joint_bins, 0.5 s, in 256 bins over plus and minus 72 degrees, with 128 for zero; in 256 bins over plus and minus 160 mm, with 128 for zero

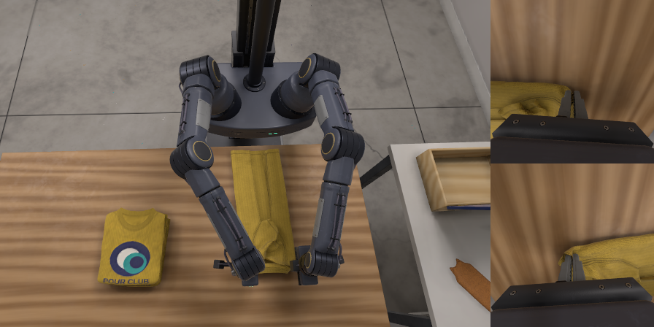R joints -2 76 29 40 -45 75 -64, 662 -64 843, 0 9 -100, -100 0 0, 2. L joints -9 74 -3 38 -12 71 -78, 671 91 841, 0 -9 -100, 100 -1 0, 5. Torso joints 509. Base. Camera 708 -146 1892, -36 8 -93, 7 100 6

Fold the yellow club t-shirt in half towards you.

131 124 128 131 129 128 127 0 127 125 128 132 128 128 129 16 128 128 128 128
